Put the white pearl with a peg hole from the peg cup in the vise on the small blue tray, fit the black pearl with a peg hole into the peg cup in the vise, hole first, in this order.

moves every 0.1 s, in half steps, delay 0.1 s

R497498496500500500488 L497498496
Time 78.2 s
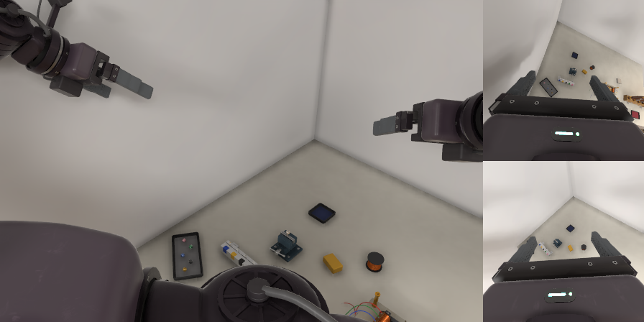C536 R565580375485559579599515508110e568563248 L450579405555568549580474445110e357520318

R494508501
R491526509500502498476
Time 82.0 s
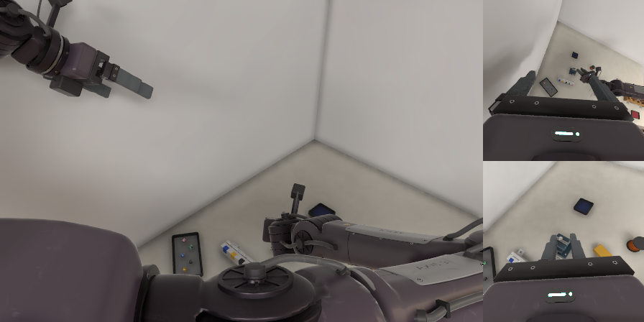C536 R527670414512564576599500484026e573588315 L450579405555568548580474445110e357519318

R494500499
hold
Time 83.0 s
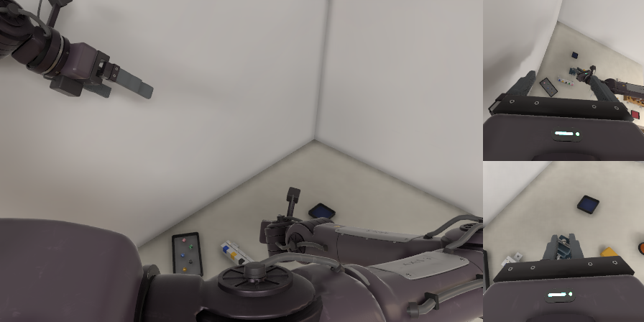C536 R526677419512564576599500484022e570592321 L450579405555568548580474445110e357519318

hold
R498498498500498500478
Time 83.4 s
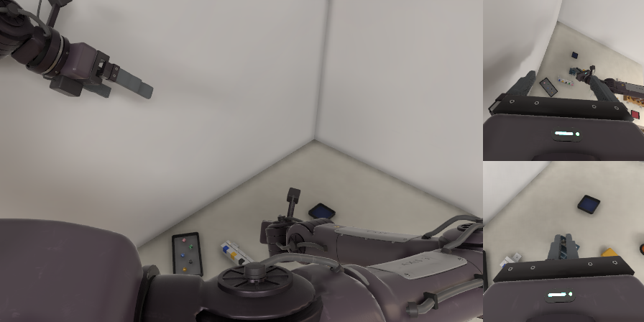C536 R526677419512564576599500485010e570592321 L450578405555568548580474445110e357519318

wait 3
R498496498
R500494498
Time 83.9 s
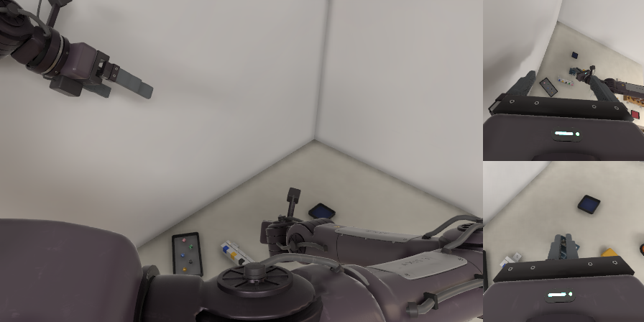C536 R526677419512564576599500485009e570592321 L450578405555568548580474445110e357519318

R500490498
R500486498
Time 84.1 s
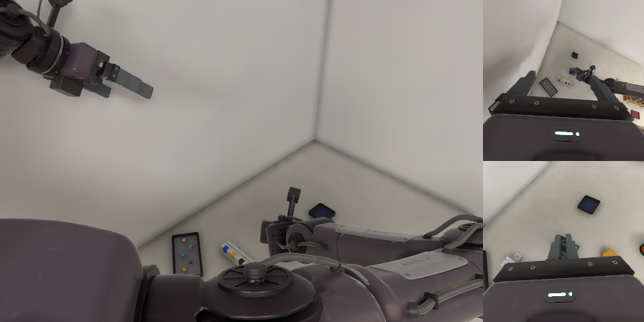C536 R526677419512564576599500485009e570592320 L450579405555568548580474445110e357519318

R500486500
R503486504500502500500
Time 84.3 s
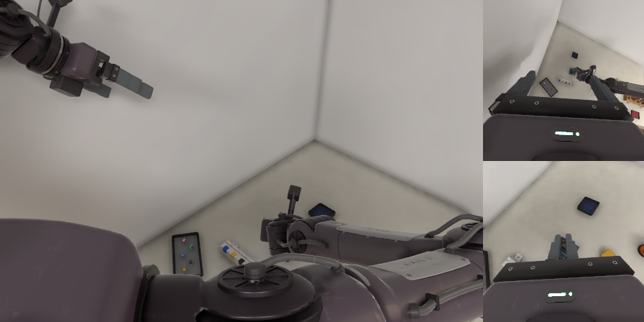C536 R527675419512564576599500485009e570591320 L450579405555568548580474445110e357519318

R514484516500504500500
R526488531500504500500
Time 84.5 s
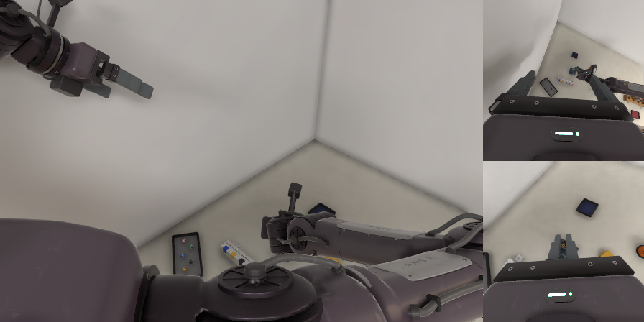C536 R527674420512564575599500484009e570591320 L450578405555568548580474445110e357519318

R541496549500506500500
R553502562500508500500
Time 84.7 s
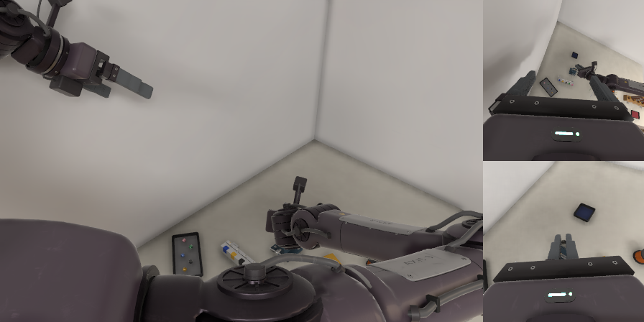C536 R531673425514565575598500482009e570591321 L450578405555568548580474445110e357519318

R557506567500508500500
R557510565500508498500
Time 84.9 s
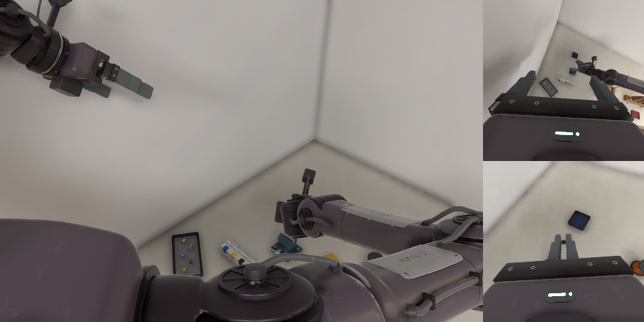C536 R538674433516565575598500479009e568592323 L450578405555568548580474445110e357519318

R552516560500508498500
R545524552502506500500
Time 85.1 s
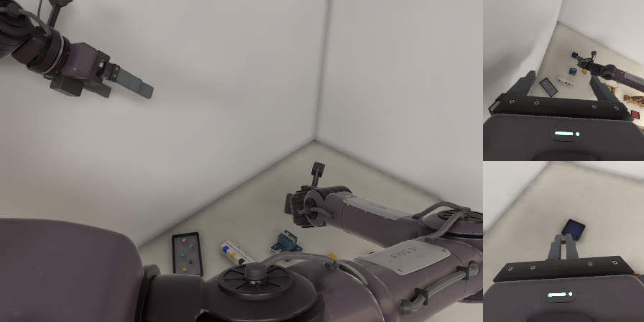C536 R544676440519565574597500476009e566593327 L450579405555568548580474445110e357519318

R538532541502504500500
R531536532500504500500
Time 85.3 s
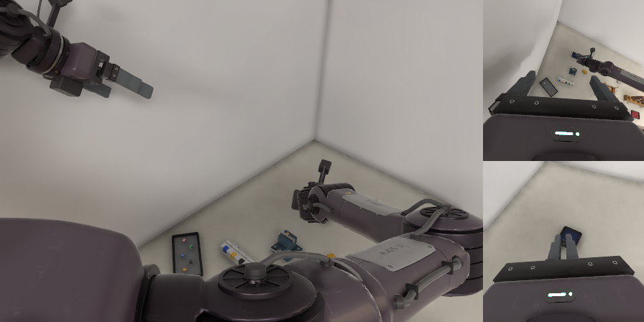C536 R549679446520564574596500474009e562596331 L450578405555568548580474445110e357519317

R519530522500504500500
R512518513
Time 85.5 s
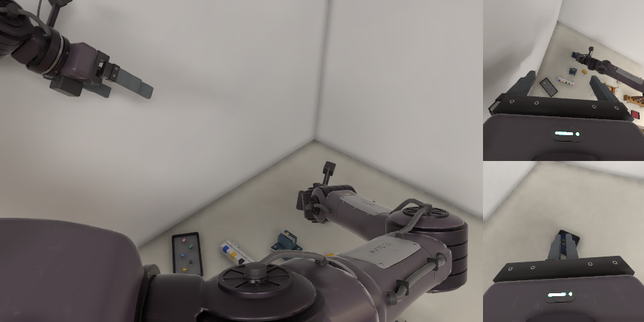C536 R553684450521565573596500472009e557599335 L450579405555568548580474445110e357519317

R504508503
hold
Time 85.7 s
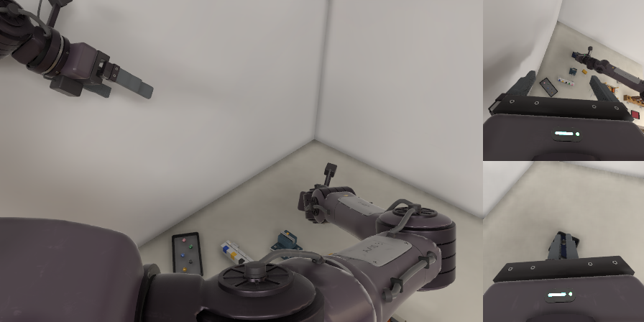C536 R554685451522565573596500471009e556600336 L450579405555568548580474445110e357519317

R497498496
hold
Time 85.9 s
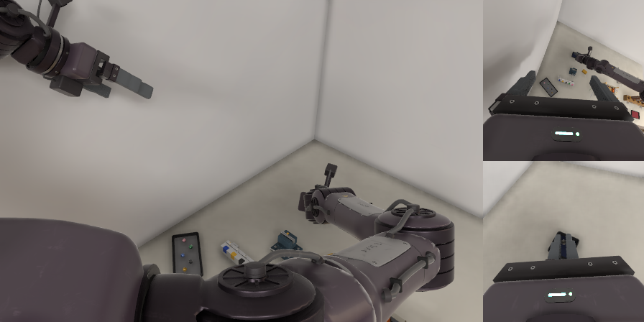C536 R554685451522565573596500472009e556600336 L450578405555568548580474445110e357519317

R498500498
R496506499
R496512499
